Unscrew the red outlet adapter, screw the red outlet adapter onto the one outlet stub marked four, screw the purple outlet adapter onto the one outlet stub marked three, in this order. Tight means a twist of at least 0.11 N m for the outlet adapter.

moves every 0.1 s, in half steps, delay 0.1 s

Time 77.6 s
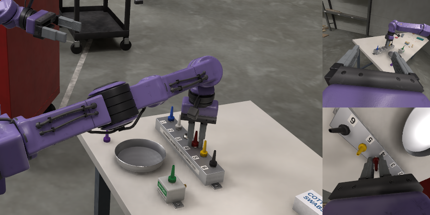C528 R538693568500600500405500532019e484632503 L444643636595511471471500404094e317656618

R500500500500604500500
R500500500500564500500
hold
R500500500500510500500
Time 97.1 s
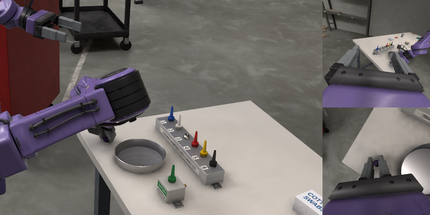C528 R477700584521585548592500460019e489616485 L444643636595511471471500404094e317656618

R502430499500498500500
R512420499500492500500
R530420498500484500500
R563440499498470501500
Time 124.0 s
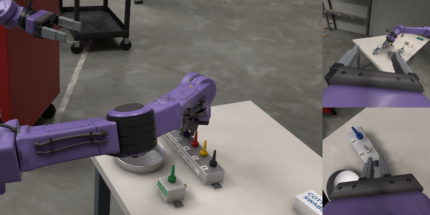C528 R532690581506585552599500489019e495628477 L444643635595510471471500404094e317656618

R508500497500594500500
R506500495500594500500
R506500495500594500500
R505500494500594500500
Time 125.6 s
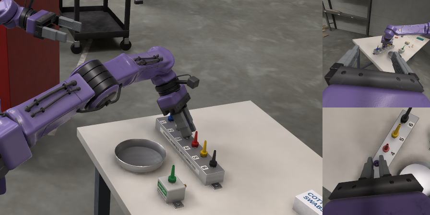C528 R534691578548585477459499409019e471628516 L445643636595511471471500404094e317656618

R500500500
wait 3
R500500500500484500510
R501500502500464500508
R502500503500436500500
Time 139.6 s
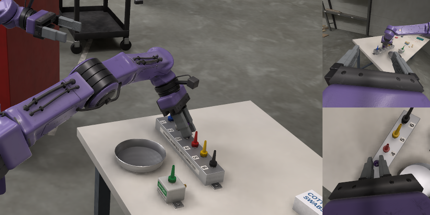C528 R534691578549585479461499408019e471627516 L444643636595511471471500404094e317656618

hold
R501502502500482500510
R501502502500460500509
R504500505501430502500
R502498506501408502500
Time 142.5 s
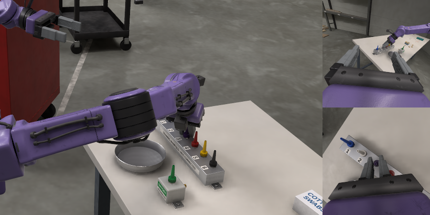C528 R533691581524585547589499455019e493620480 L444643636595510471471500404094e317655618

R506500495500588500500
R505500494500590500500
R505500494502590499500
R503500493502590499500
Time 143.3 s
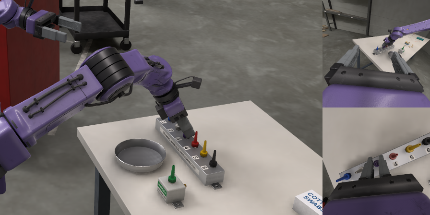C528 R535691579553585502505499400019e478615504 L444643636595510471471500404094e317655618

R500500493502576499500
R499500496502560499500
R499500498502536499500
R499500498
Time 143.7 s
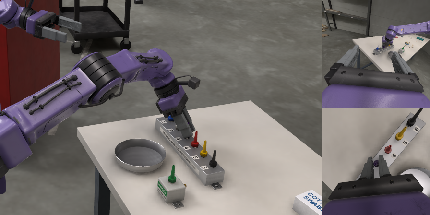C528 R534691578550585482467499406019e473624514 L445643636595511471471500404094e317655618

hold
hold
R500500500500484500510
R501500502500464500509
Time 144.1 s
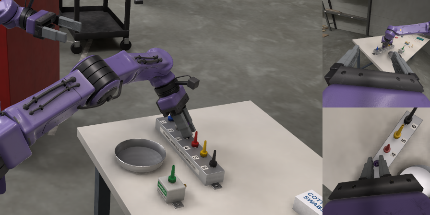C528 R534691578550585482467499406020e473624514 L444643636595511471471500404094e317655618

R502500503500438500500
R502500506500418500500
R499500508501404502500
R496500508501398502500e547462407
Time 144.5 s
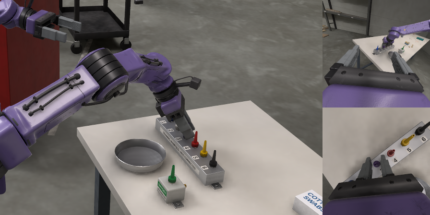C528 R535691579553585504509499400028e479615503 L444643636595510471471500404094e317655618

R494498509501396502500
R496498508501396502500
R495500506501396502500
R496500505501396502500
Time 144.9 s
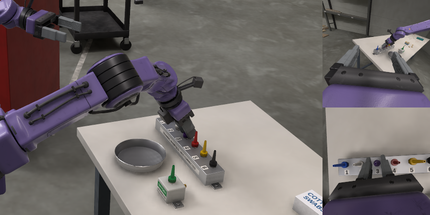C528 R534691581541585533564499423028e487614488 L444643636595510471471500404094e317656618

R495500504501398502500
R495500504500398500500
R494502502501398502500
R494502502501396502500
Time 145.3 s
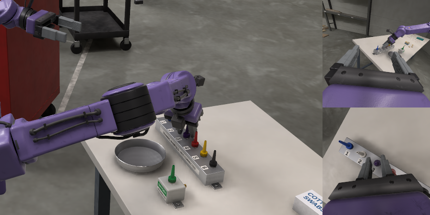C528 R533691581515586550596499473028e494624478 L444643636595511471471500404094e317655618

R494502499501396502500
R493500497501398502500
R492500499501410502500
R493500500501428502500
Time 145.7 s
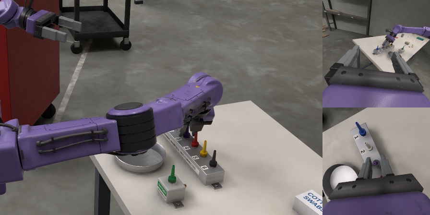C528 R532691581484586549595500531028e494634485 L445643636595511471471500404094e317655618

R494500499503452500500
R497500500503474500491
R499500498500500500500
R503500500499524498500
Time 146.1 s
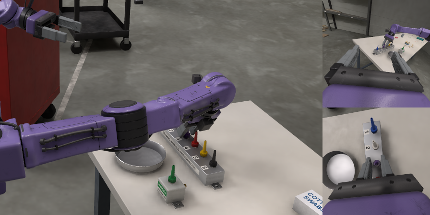C528 R531691581474585546587500549019e491637492 L444643636595511471471500404094e317655618

R506500501499550498491
R506500501502568499500
R507500500502580499500
R507500500500584500500e505448449
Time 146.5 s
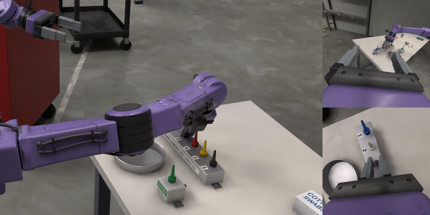C528 R532691581491585552599500517019e495633481 L444643635595510471471500404094e317656618

R507500500500586500500
R506500498500584500500
R508500497500584500500
R508500497500584500500
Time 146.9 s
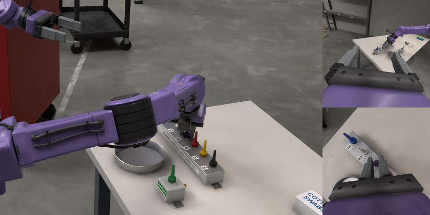C528 R533691581518585550595499468019e494623479 L444643636595510471471500404094e317656618

R506500495500584500500
R506498495500584500500
R504498495500584500500
R504498495502584499500
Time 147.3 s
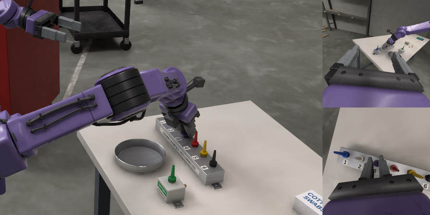C528 R534691581539585535568499427019e488614487 L444643636595510471471500404094e317656618

R504498495502578499500
R502498496502570499500
R502498496501556502500
R500498497501544502500
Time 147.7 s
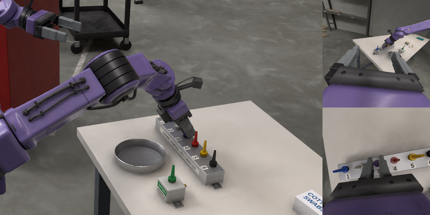C528 R535691580550585516533499405019e482612497 L444643636595511471471500404094e317656618

hold
R499500498502512499500
hold
hold
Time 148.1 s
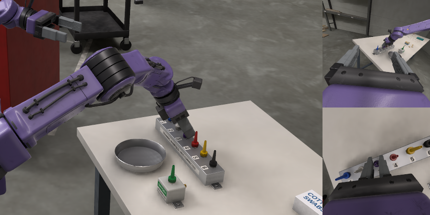C528 R535691580552585511522500402019e480613500 L445643636595511471471500404094e317656618

hold
R499500498500510500500
R499500498500520500500
R498500497500534500500
R499500496500544500500
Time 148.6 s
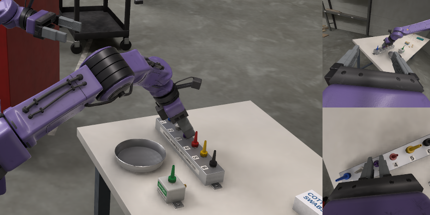C528 R535691579553585508516499401019e479614502 L444643636595511471471500404094e317656618

R499500496500550500500
R499500496501552502500
R499500496501546502500
R499500498502536499500
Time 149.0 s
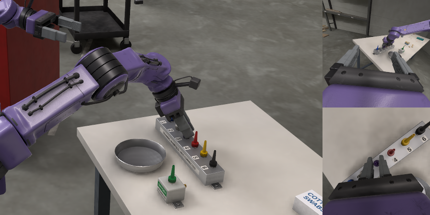C528 R534691579553585493488499401019e475619510 L444643636595511471471500404094e317656618

R499500498502522499500
hold
R500500500
hold
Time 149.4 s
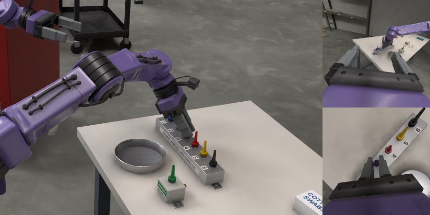C528 R534691578552585487475500403019e474621512 L444643636595511471471500404094e317656618

hold
R500500500500500500511
hold
hold
hold
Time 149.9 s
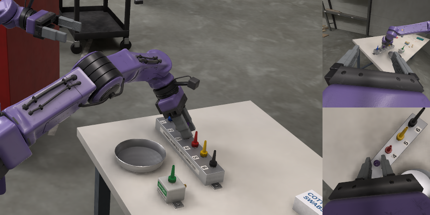C528 R534691578552585487475500403030e474621512 L444643636595511471471500404094e317656618

R500498500
R500486500
R500470500
R500448500
R499428498500500500540
R494414492500494500500e487442482
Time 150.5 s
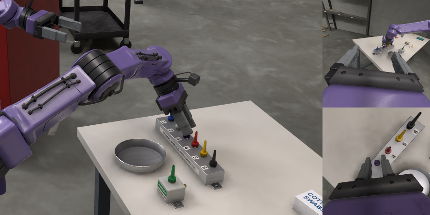C528 R534686579552585487475500403030e473618511 L444643636595511471471500404094e317656618

R486408483500484497500
R472418468501466492500
R458430456502450489500
R447442447503440488500
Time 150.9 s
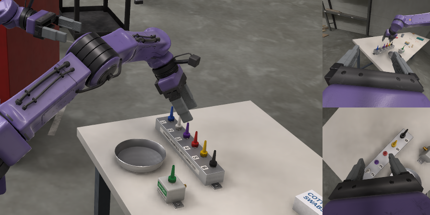C528 R532671575555583493487501401070e472601501 L444643636595510471471500404094e317656618

R443450448505438489500
R448462456503446490500
R459474468503458493500
R476486480
